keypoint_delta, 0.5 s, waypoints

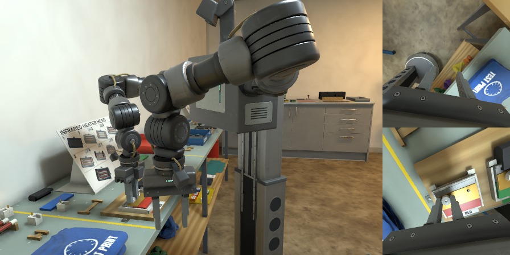R -214 404 864, 0 100 0, 40 0 92, 20. L -52 316 545, 0 100 0, -99 0 -12, 48. Base. Camera 461, 0 18 98, 100 2 0

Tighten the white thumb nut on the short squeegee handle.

R498501501488501535511501465 L500500500
